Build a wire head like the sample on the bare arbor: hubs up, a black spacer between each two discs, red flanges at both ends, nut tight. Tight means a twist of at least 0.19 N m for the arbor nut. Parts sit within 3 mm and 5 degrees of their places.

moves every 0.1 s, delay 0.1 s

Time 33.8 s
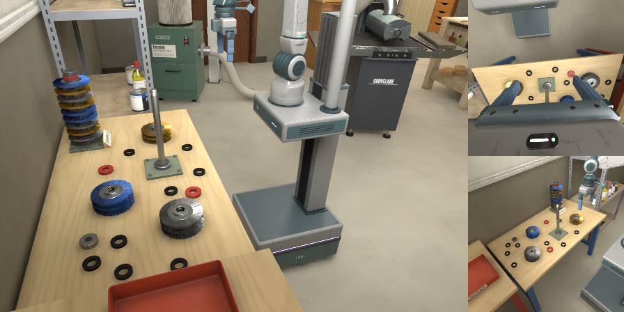C532 R493577541500600501531500405110e558504598

hold
B500500502
B500500507
B500500515
B500500525
B500500533
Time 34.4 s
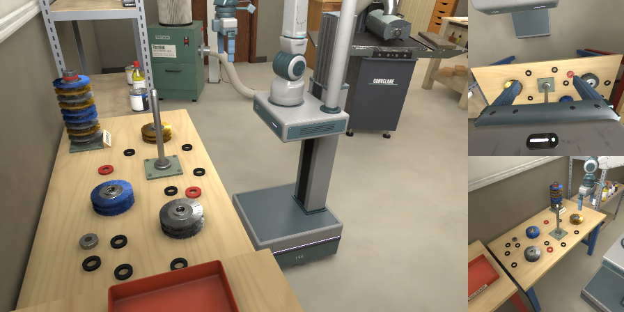C532 R493577541500600500532500405110e558504597

B500500540
B500500546
R501500499 B500500553
B500500560
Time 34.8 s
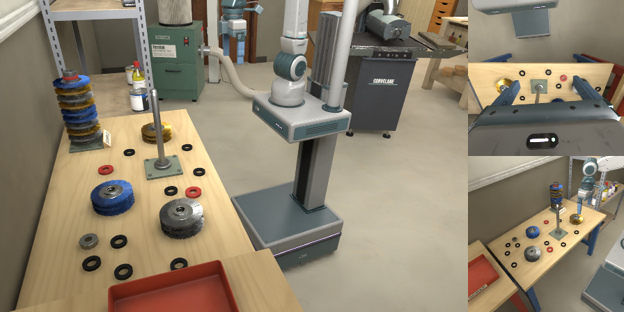C532 R501577532500600501542500409110e559504596

B500500566
B500500571
B500500575
B500500580
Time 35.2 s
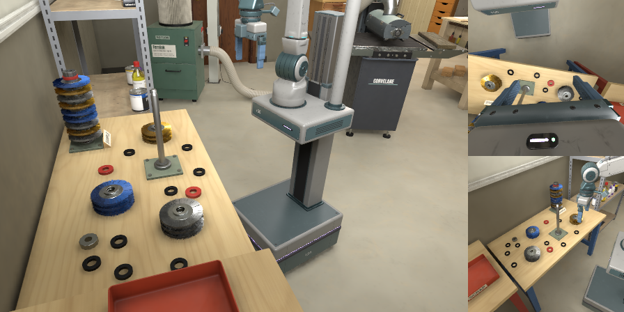C532 R515577520500600501557500418110e561504593

B500500584
B500500588
B500500590
B500500591
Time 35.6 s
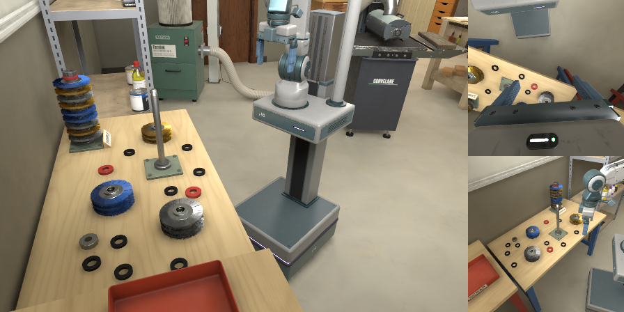C532 R536577509500600501574500433110e563504591

B500500592
B500500592
B500500592
B500500590
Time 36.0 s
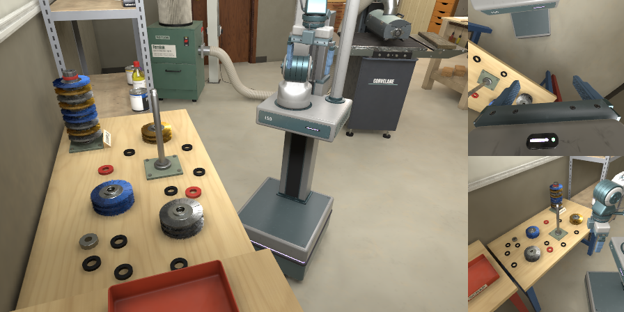C532 R561577503500600501589500454110e567504589

B500500588
B500500585
B500500582
B500500578
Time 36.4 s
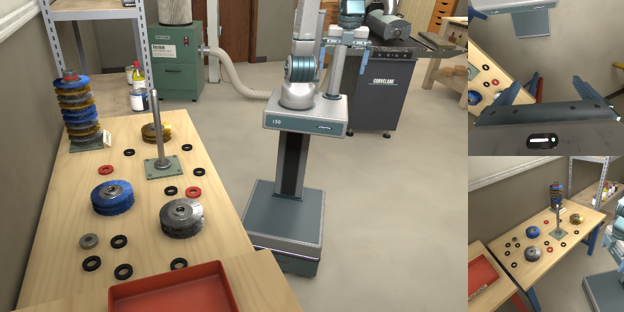C532 R586577503500600500597501477110e571504588

B500500573
B500500568
B500500562
B500500556
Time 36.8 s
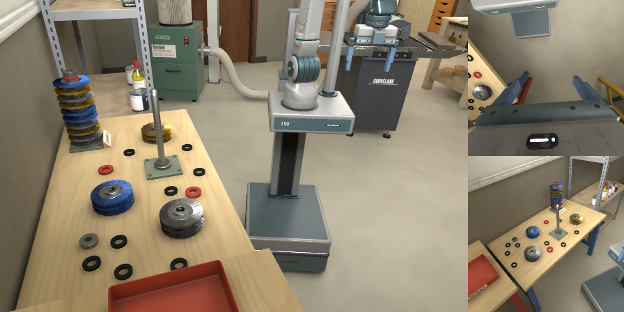C532 R606577508499600500600501498110e575504588

B500500548
B500500541
B500500534
R499500500 B500500526
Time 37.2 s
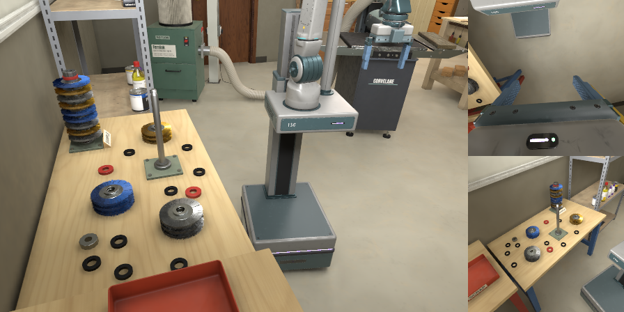C532 R620577513499600500599501512110e577504588

B500500518
R499500499 B500500510
R499500499 B502500502
B509500494
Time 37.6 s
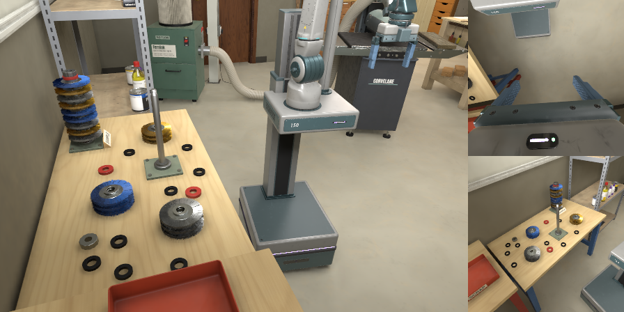C532 R625577516499600500598500518110e578504588

B520500484
B532499475
B543499466
B552498460
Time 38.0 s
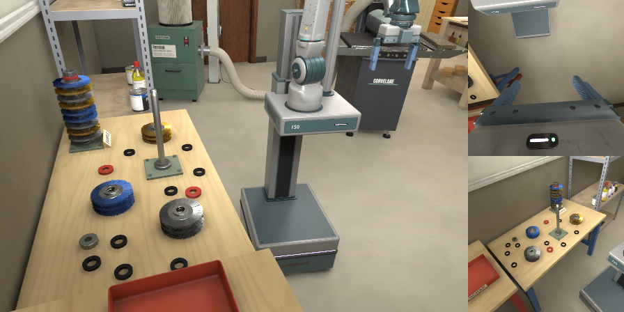C532 R623577508499600500599501515110e578504582

R499500499 B560498456
B566497450
B570497448
B572496446
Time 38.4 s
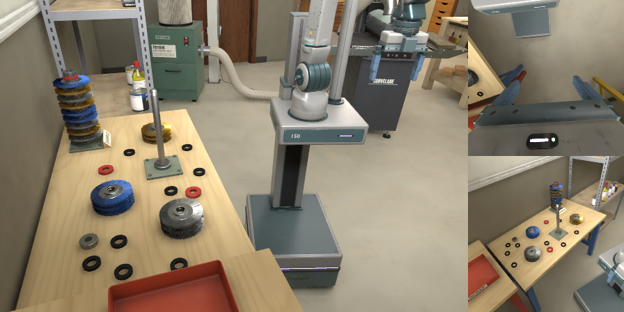C532 R614577480500600500600500503110e578504558

B572496447
B570496449
B567497452
B561497457
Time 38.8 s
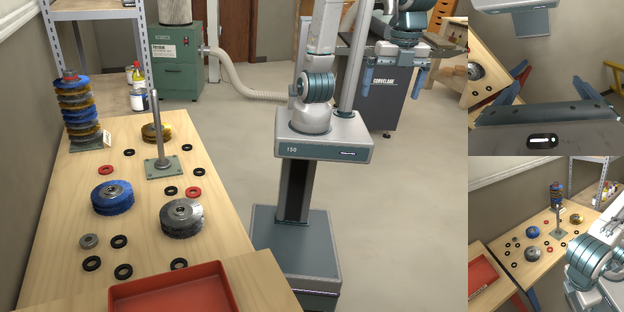C532 R597577446500600500599500487110e574504529

B553498462
B544498468
B534499477
B523499484
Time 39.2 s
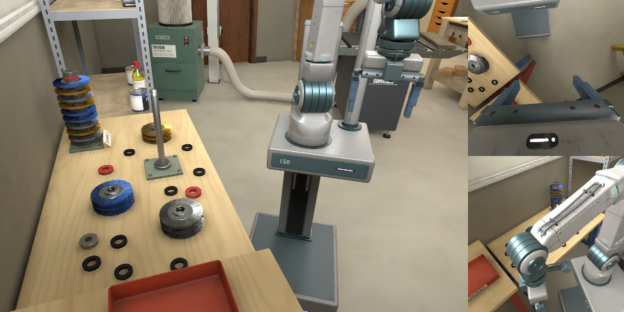C532 R581577422500600501597500476110e568504507

R501500501 B511499493
hold
hold
hold
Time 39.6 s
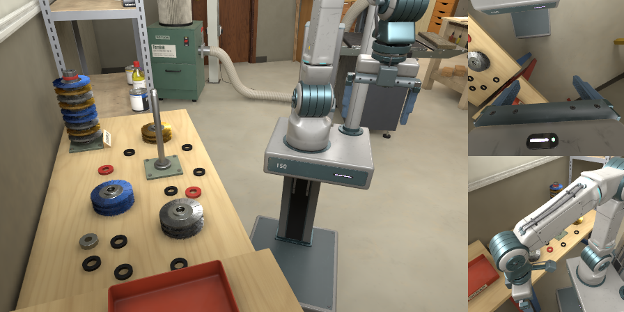C532 R577577416500600501596500473110e566504501

hold
B500500500
hold
R497500499500502499500
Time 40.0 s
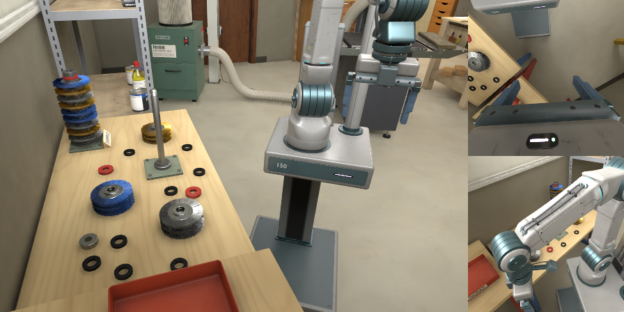C532 R577577416500600500596500473110e566504502

R494501498500505499500
R490501497499508498500
R487502496499510497500
R483502496499513496500
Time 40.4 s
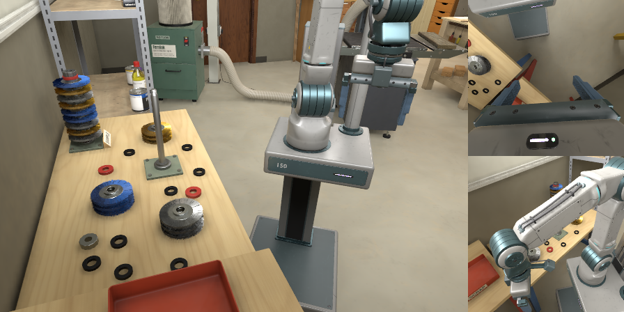C532 R575578416501600500595499468110e566504502

R480503495499515495500
R476503494498518495500
R472503494498521494500
R467503494498524494500
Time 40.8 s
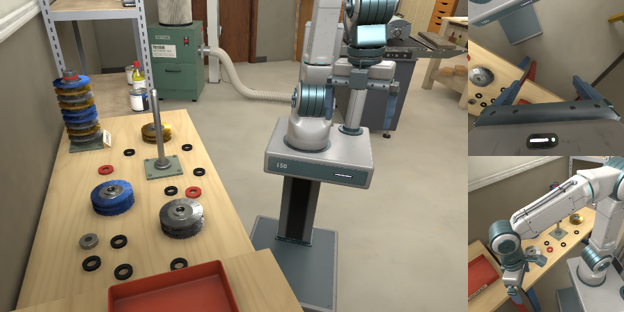C532 R566579413508600497584491446110e565504501

R463502494498526493500
R459502495497528493500e500500499
R455502497496531492500e501500499
R451502499496533492500
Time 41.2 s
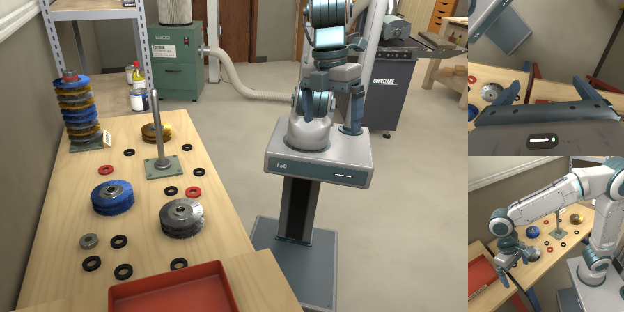C532 R551580411515598489557482420110e564504501

R448502502495534491500
R444501505495536491500
R440500510494538491500
R437500514494539491500
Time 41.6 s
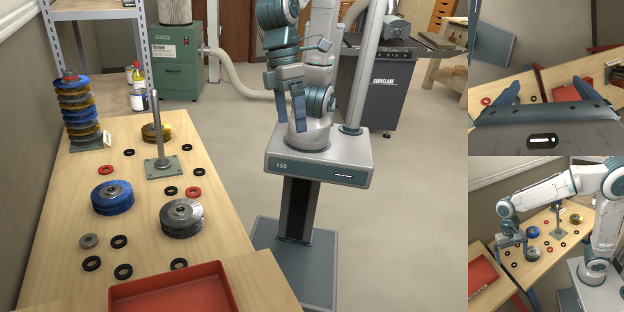C532 R530581412519595474510472405110e563504500

R435500519493540491500
R433499524493541491500e498500500
R433498530492541491500e499500500
R429498538492543491500
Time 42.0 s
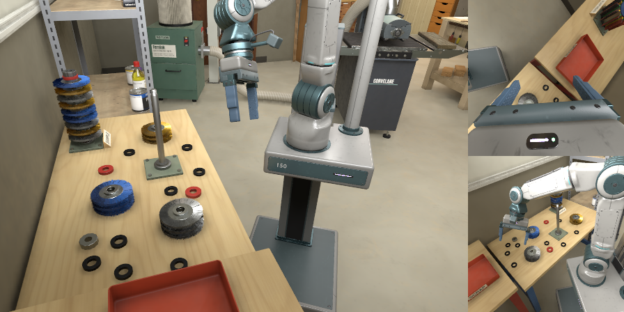C532 R505580420511590457457466417110e561504501

R429498545491544491500
R436498550491542492500
R440497555490541493500
R444497561490541494500
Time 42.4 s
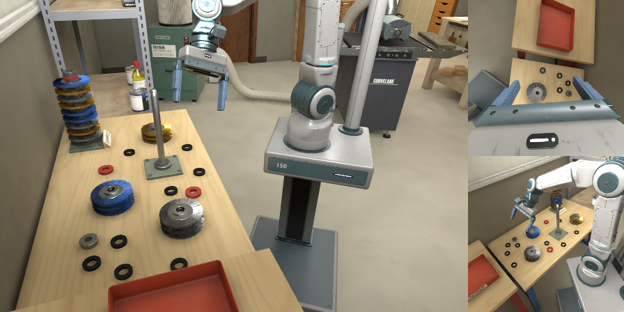C532 R478580438492583444414466462110e560505502

R448497565490540494500
R454497568489539495500
R460497570489537495500
R466498572489536496500e499500501
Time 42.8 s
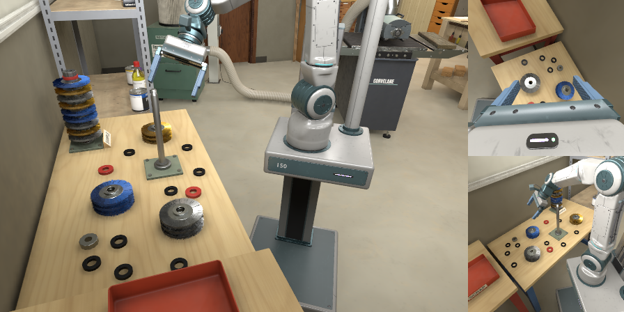C532 R457578464467576444406473519110e559505504

R472497571490534497500
R475498576489535497500
R480498578489534497500
R488499565491528498500
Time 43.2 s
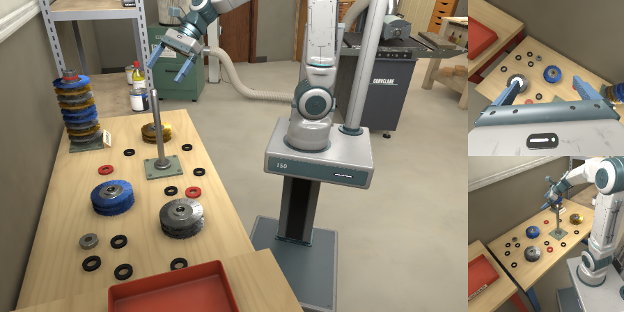C532 R447577492446570453424484563110e559505505

R493498558492525499500
R497498554493522500500
R499499549494520500500
R500500542494517500500
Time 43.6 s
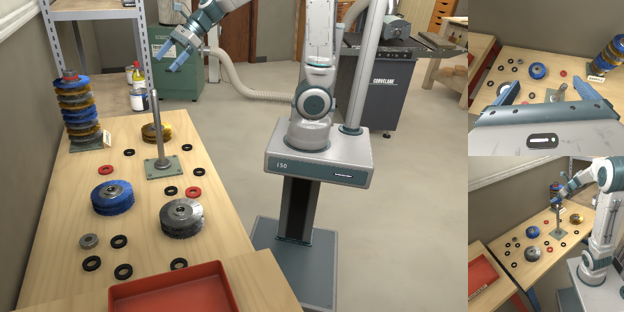C532 R444577516434566466449493586110e559505507

R501499534495514500500
R502500528496511500500
R502499519498508500500
R502500511499505500500
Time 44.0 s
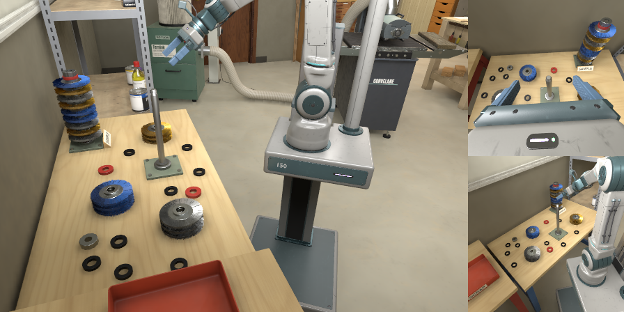C532 R444577529428564474466500594110e559505507

R500500505
hold
hold
hold
R494504498500499499470
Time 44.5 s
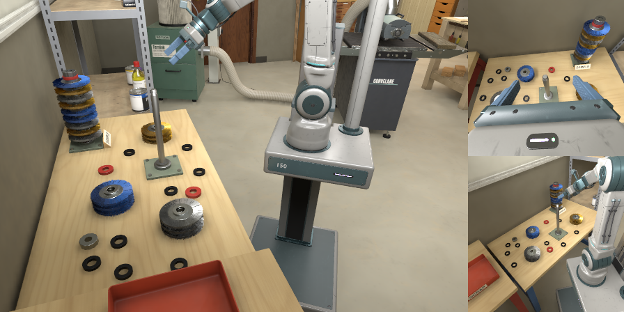C532 R445577531427564476469500595110e559505508

R485509496501498497500
R471517493502496495500
R461524490502495494500
R454530488502494494500
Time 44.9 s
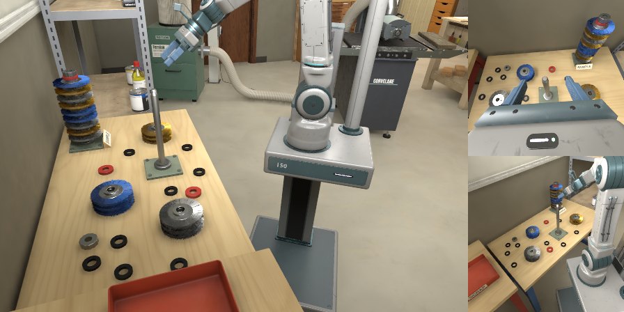C532 R439580530430567475466500594080e552505509

R452533489503493494500
R452534490503492495500
R452534490502491496500
R453536491502491497500
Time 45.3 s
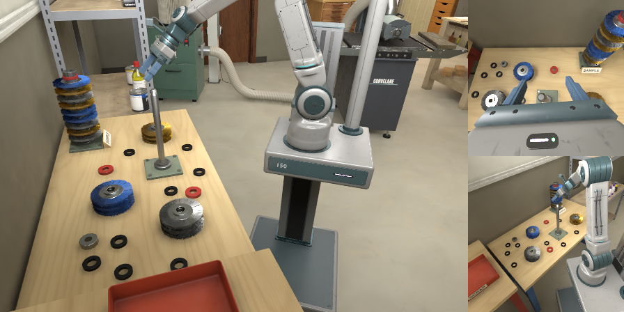C532 R420592525439574471457500590080e529512511

R455537492501491498500
R457540493501490499500
R460543494500489500500
R464547496500489501500
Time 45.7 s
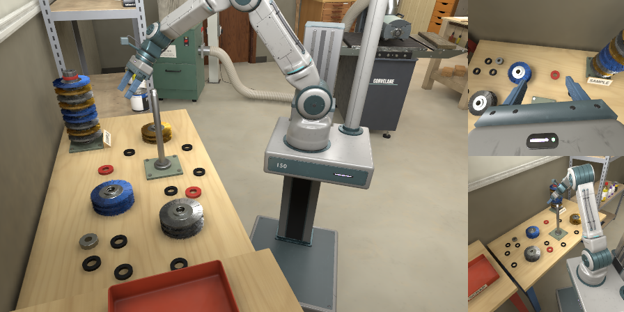C532 R404605522446576466447501585080e507525514

R469550497499489502500e462544520
R474552498498489503500
R477554499497489503500
R480555499496489504500
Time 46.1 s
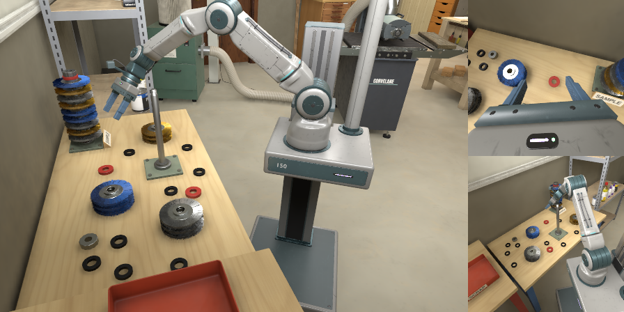C532 R389627520452575456433500574080e490543521

R482555497496489504500
R483556497496490505500
R484556496495490504500
R485555494495491504500
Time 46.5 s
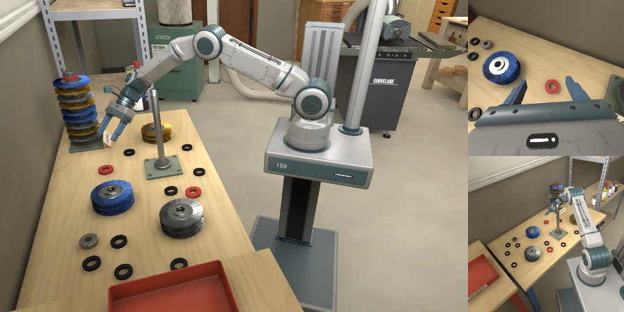C532 R381649519456570445422500563080e480565528

R486550492496492503500
R490538492497495503500
R494525494498497502500
R497510497
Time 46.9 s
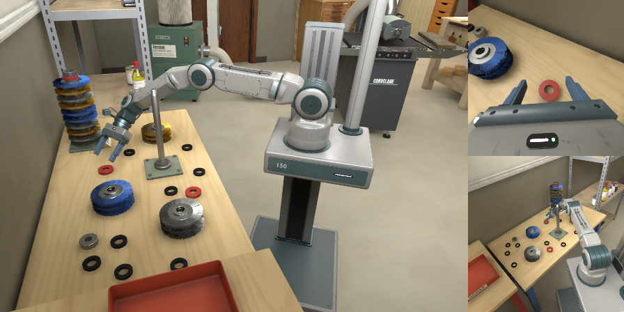C532 R375670517460565436416501554080e474591531

hold
hold
R500500500
hold
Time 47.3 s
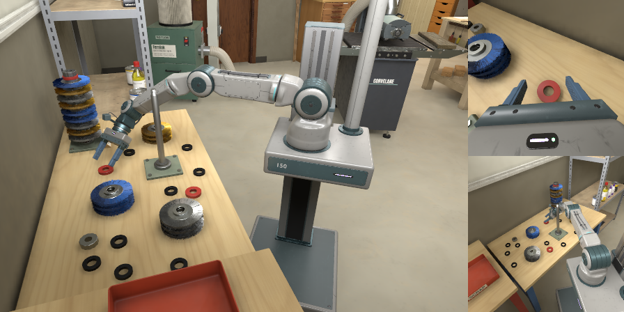C532 R374672516459564435415500553080e474595531

R500506501
R499515502499500500500
R499522502
R499521501
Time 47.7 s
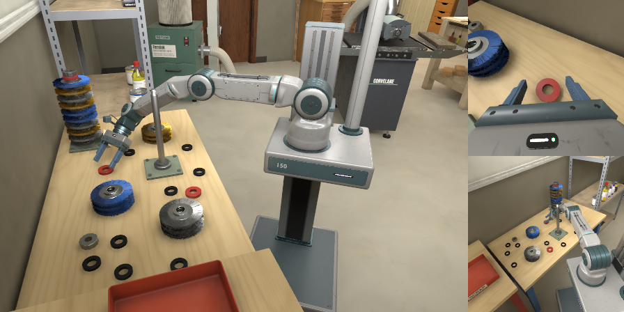C532 R374676516460564435415500553080e474599532

R500514501
R500509501
hold
hold
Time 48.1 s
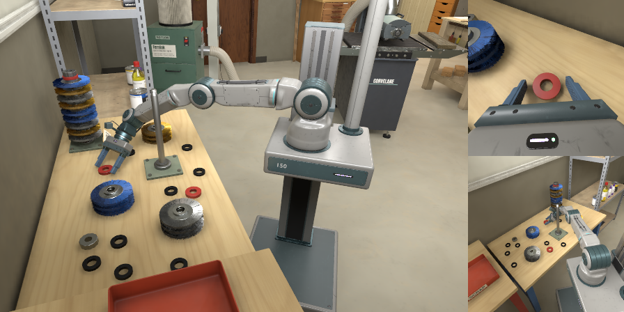C532 R374682517459564434415500553080e474607532

hold
R500500500500500500460
hold
hold
hold
